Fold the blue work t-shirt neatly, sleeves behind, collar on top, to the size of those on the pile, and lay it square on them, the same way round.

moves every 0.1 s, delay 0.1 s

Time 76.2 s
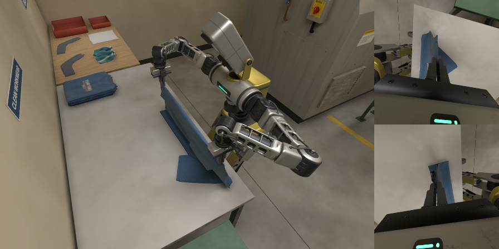C545 R453692525503600501589497546004e479655589 L525692385503600502411503455005e590653359

R486516493502500497500 L486516492501500497500
R486516493502500497500 L486515492501500497500
R486516493501500497500 L486516493502500497500
R486516493501500497500 L486517493502500497500
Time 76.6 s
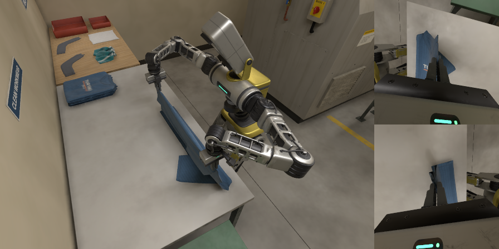C545 R447699522507600504589492545004e474653584 L519699382507600504411508455005e583653358

R486516493502500497500 L486517493501499497500
R486517493502500497500 L487516492501500497500
R486517493502500498500 L487516492501500497500
R486517493502500498500 L486517493501500497500
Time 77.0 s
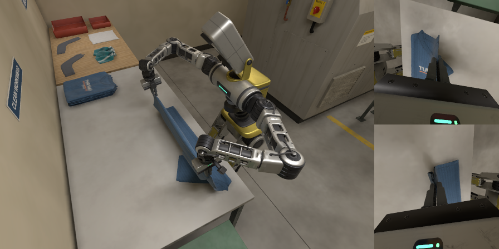C545 R441706519513599506588486545004e468653578 L513706379512599506412514455005e576655358

R486517493501500497500 L486517493501500497500
R486516493501500497500 L486517493502500497500
R486516493501500498500 L486516492502500498500
R485515492502500498500 L485515492501500498500
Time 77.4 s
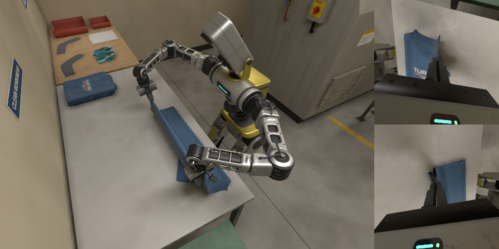C545 R435714516517598508587481545004e463654572 L507714376517598509413519455005e568656358

R484514492502500497500 L485514492501500497500
R484513491501500497500 L484513491501500497500e479500504
R484513491501500497500 L484512491501500497500e477500505
R484513492502500497500e490502477 L484512492501500497500e477505506
